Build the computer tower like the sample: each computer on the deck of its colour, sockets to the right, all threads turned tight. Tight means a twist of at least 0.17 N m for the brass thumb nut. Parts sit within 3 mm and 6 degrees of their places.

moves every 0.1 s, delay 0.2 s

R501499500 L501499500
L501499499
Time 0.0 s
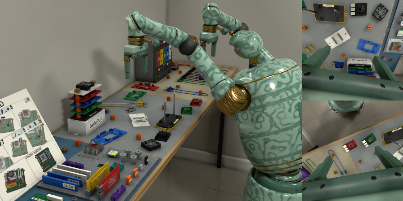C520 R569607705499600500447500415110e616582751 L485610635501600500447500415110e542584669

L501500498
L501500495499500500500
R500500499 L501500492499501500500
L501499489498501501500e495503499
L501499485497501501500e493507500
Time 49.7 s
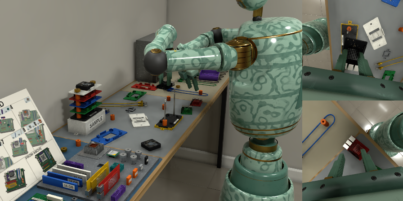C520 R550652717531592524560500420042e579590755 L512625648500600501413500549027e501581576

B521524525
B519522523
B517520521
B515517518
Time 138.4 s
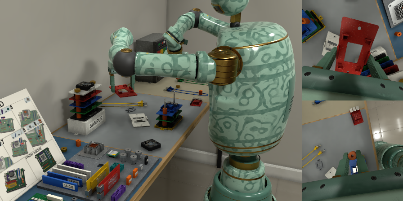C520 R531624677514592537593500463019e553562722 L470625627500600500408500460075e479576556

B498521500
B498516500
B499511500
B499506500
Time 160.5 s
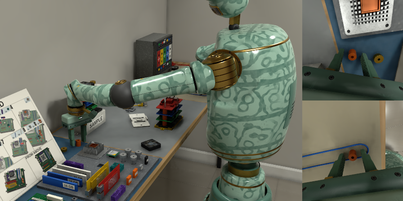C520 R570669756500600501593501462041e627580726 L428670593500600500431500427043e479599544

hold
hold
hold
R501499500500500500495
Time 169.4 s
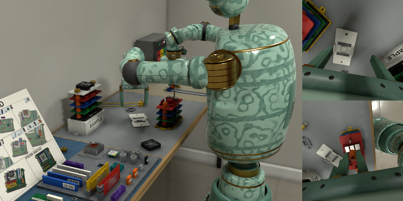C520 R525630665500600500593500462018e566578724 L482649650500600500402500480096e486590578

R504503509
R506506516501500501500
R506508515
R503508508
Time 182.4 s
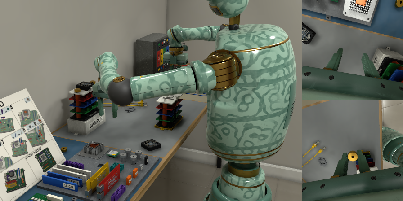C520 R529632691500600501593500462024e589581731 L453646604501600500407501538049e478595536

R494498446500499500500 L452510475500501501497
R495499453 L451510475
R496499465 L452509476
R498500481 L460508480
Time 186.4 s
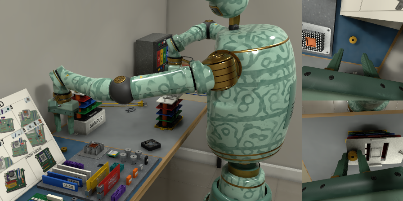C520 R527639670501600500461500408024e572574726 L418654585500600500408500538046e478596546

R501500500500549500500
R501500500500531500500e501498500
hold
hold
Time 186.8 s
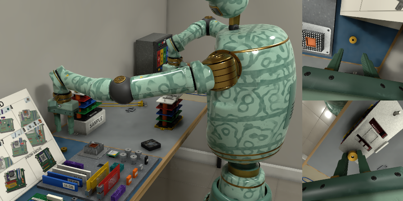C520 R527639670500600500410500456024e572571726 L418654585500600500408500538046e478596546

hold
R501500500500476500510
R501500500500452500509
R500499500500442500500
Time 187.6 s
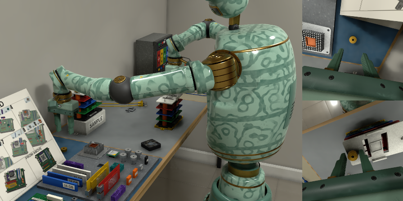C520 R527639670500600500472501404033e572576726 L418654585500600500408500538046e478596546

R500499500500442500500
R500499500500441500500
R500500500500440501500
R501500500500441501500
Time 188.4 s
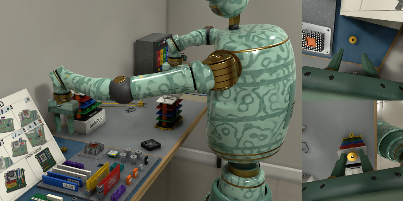C520 R527639670500600500599500490033e573585726 L418654585500600500408500538046e478596546

R501500499499441500500
R500499500500441501500
R500500500500441501500
R501500500500441501500
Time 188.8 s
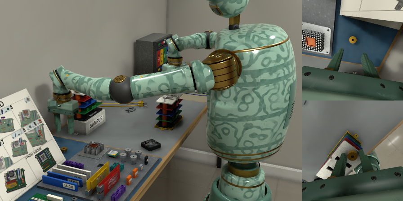C520 R527639670501600500572500569033e573591726 L418654586500600500408500538046e478596546

R501500500500442500500
R500499500500441500500
R500499500499442500500e500516496
R500500500499441501500
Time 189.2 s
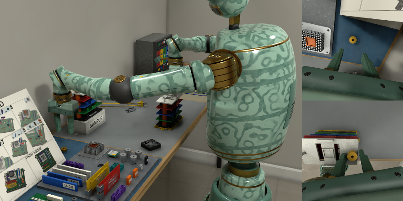C520 R527639670500600501493499600033e573596725 L418654586500600500408500538046e478596546

R501500500499442501500
R501499499500442501500
R501500499500450500486
R500500500500490500500
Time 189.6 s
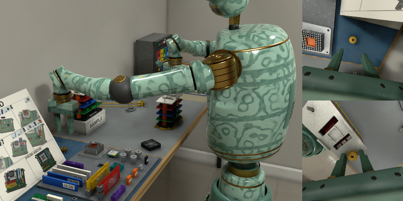C520 R527639670500600500419500559033e573602723 L418654586500600500408500538046e478596546

R500500500500533500500e500493502
R500500500501555500500
R500500500501561499500
R500500500500561499500
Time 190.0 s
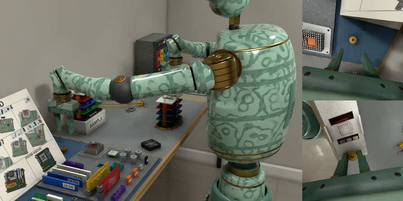C520 R527639670500600500421500561024e573601723 L418654586500600500408500538046e478596546

R500500500500559500500e500488503
R501500500500559500500
R501499500500559499500
R501499500501559499500
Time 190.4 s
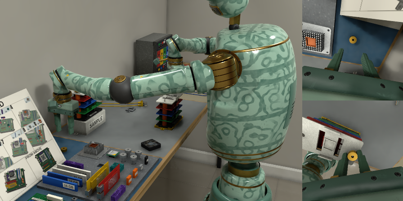C520 R527639670500600500499500600024e573594725 L418654585500600500408500538046e478596546

R500499500501559499500
R500499500501560500500
R501499500501559500500
R501499500500560499500e500491501
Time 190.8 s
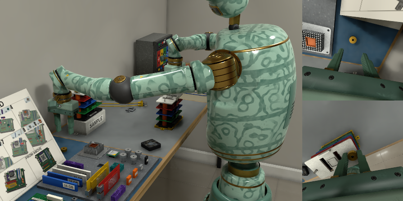C520 R527639670500600500576500565024e573588726 L418654585500600500408500538046e478596546

R501499500500559499500
R501499500501560499500
R501499500501560499500
R501499500500560499500
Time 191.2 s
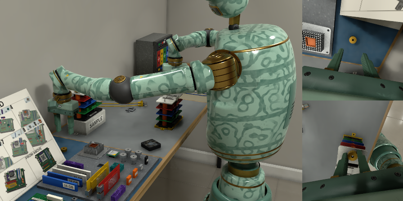C520 R527639670500600500599500483024e573584726 L418654585500600500408500538046e478596546

R500499500500559500500
R501499500500560499500
R501499500500560499500
R501499500501560499500
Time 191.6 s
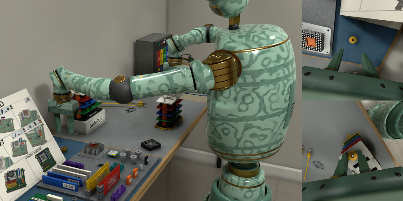C520 R527639670500600500549500413024e572579726 L418654585500600500408500538046e478596546

R501499500501555500500
R500499500500535500500
R500499500500513500500
hold
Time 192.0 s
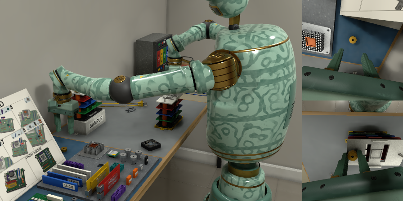C520 R527639670500600500470500405024e572574726 L418654585500600500408500538046e478596546

hold
R501499500500475500510
R501499500500451500509
R501499500500441501500
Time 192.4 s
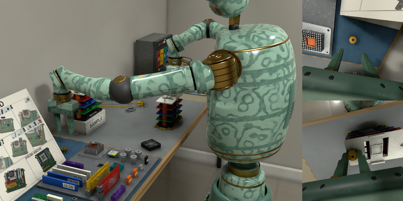C520 R527639670500600500469500405024e572575726 L418654586500600500408500538046e478596546

R500500500499440501500e503515501
R500500500499440500500
R501500500500441500500
R501500499500440501500
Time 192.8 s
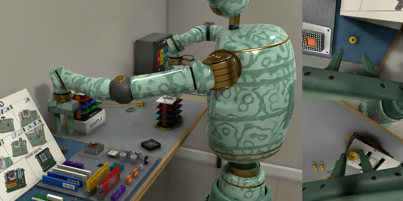C520 R527639670500600500552500415033e573580726 L418654585500600500408500538046e478595546

R500499499500440501500
R500499500500441500500
R500500500500441500500
R501500500500440501500
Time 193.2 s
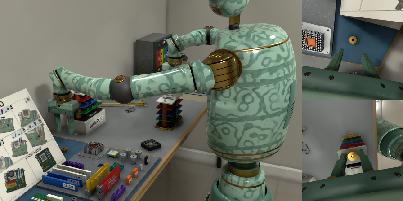C520 R527639670500600500599500486033e573585726 L418654585500600500408500538046e478596546

R501500500499441501500
R501500500500441500500e500515498
R500500500500441500500
R500499499499440501500
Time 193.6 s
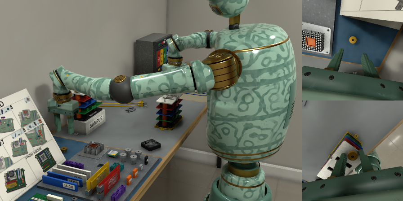C520 R527639670500600500574500567033e573590726 L418654585500600500408500538046e478596546

R500499499499440501500
R501500500500440501500
R501500500500440500500
R500499500500440500500
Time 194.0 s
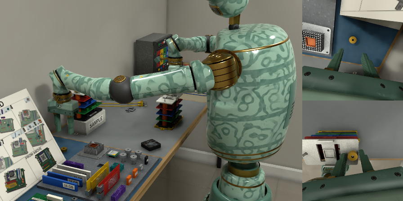C520 R527639670500600500495500600033e573596725 L418654585500600500408500538046e478596546

R500499500500441501500e500517495
R501500500499441501500
R501500500499448500486
R500500500500490500500
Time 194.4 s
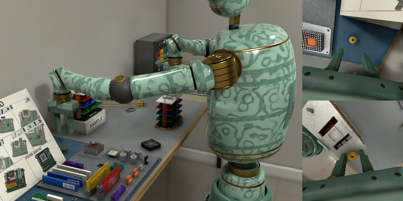C520 R527639670500600500419500559033e573603723 L418654585500600500408500538046e478596546

R500500499501534500500
R500500499501556500500e499487504
R501500500500560500500
R501500500500559500500
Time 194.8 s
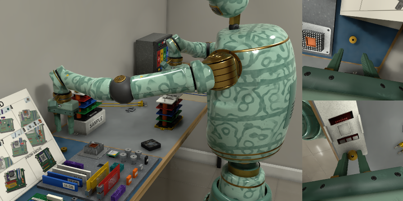C520 R527639670500600500422500562024e573600723 L418654586500600500408500538046e478596546

R500499500500560499500
R500499500500560499500
R500499500501560499500
R501499500501560499500e499489502
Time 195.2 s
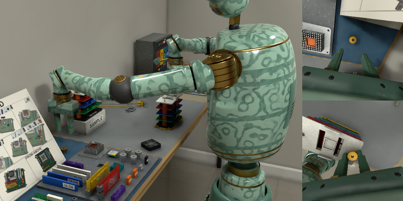C520 R527639670500600500498500600024e573594725 L418654585500600500408500538046e478596546

R500499500501559500500
R500499500501559500500
R501499500500559499500
R501499500500559499500
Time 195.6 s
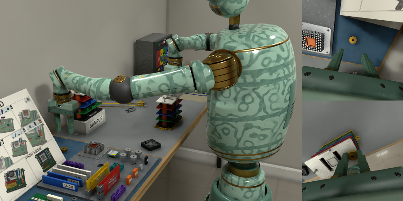C520 R527639670500600500576500565024e573589726 L418654585500600500408500538046e478596546

R501499500501557499500
R501499500501543499500
R501499500500528500500
R501499500500521500500
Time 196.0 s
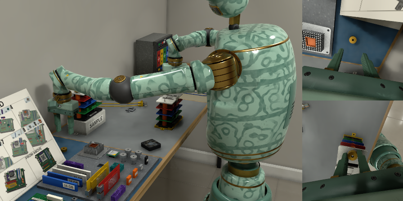C520 R527639670500600500599500487024e573584726 L418654585500600500408500538046e478596546

R501499500500520500500
R501499500500520499500
R501499500500522499500
R501499500500536499500
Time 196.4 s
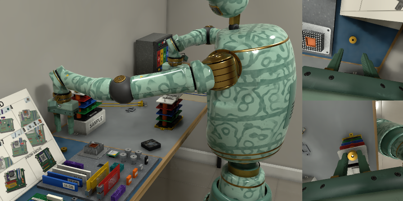C520 R527639670500600500590500456024e573582726 L418654585500600500408500538046e478596546

R501499500501550499500
R501499500501558499500
R501499500500560500500e500492500
R501499500500559500500
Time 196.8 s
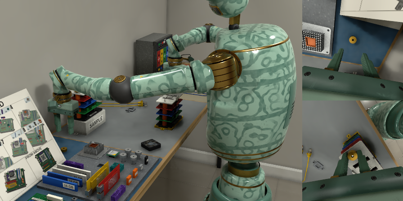C520 R527639670500600500549500413024e572578726 L418654585500600500408500538046e478596546

R501499500500556499500
R501499500500535499500
R501499500501513500500
hold
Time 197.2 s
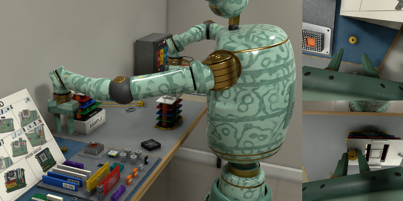C520 R527639670500600500470500405024e572575726 L418654585500600500408500538046e478596546

hold
hold
hold
R501499500500475500510
R501499500500450500509
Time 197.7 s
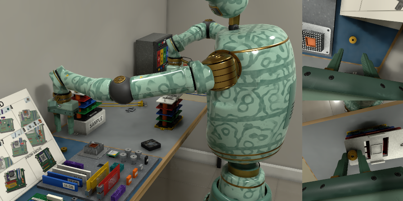C520 R527639670500600500465500406024e572575726 L418654585500600500408500538046e478596546

R501499500500441500500
R500500500499441500500
R500500500499441500500
R501500500500440501500
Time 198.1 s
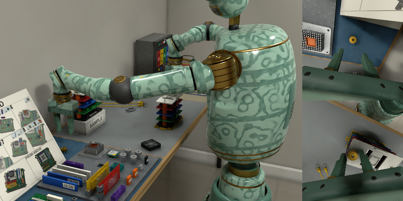C520 R527639670500600500543500409033e572579726 L418654585500600500408500538046e478596546

R501500499500441501500
R500500499500441500500
R500499500500441500500
R501499500499440501500
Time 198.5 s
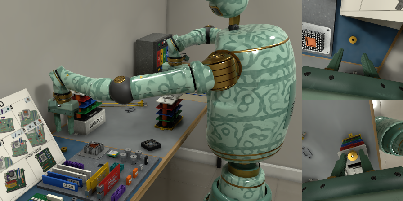C520 R527639670500600500597500475033e572583726 L418654585500600500408500538046e478596546

R501500500499440501500
R501500500500440501500
R500500500500441501500e500515497
R500499500500440500500
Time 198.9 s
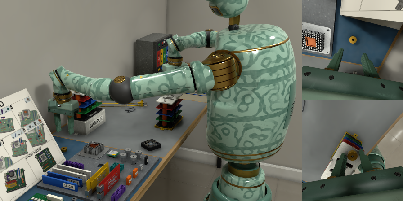C520 R527639670500600500581500559033e573588726 L418654586500600500408500538046e478596546

R501500500500441500500
R500500499500440501500
R500500499499441501500
R501499500499441500500
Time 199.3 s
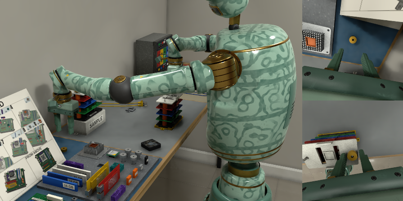C520 R527639670500600500505500600033e573594725 L418654586500600500408500538046e478596546

R501499500500440500500e500516496
R500500500500440501500
R500500499500441501500
R500500500500449500486
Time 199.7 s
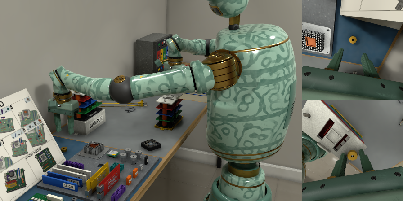C520 R527639670500600500426500567033e573601723 L418654585500600500408500538046e478596546

R501499500500489500500
R501500500500534500500
R500499500500555500500e500487504
R501499500500559499500
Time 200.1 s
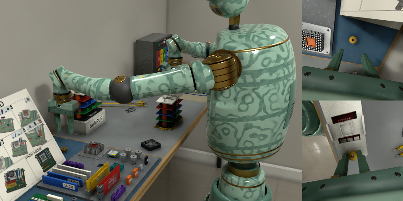C520 R527639670500600500415500553023e573601723 L418654586500600500408500538046e478596546

R501499500500561499500
R501499500501560499500
R501499500501560499500
R500499500500560500500e499489501
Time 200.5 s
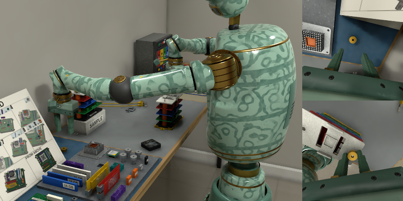C520 R527639670500600500486500599023e573595725 L418654585500600500408500538046e478596546

R500499500500559500500
R500499500501559500500
R501499500501560499500
R501499500500559499500
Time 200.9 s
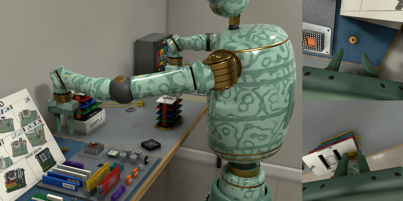C520 R527639670500600500568500573023e573590726 L418654585500600500408500538046e478596546

R501499500500559499500
R501499500501560499500
R501499500501559499500
R501499500501560499500
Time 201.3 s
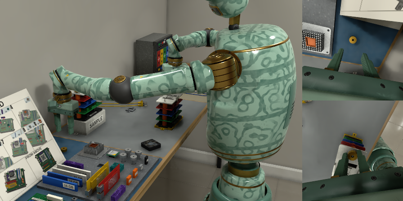C520 R527639670500600500600500494023e573584726 L418654585500600500408500538046e478596546

R501499500500559499500
R501499500500559499500e500492500
R501499500500560499500
R501499500500559499500
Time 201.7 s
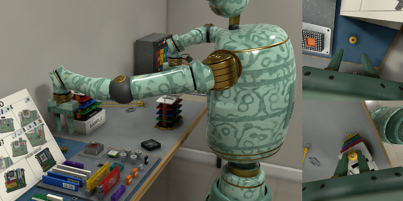C520 R527639670500600500558500419023e573580726 L418654585500600500408500538046e478596546

R501499500500560499500
R501499500500555499500
R501499500500535500500
hold
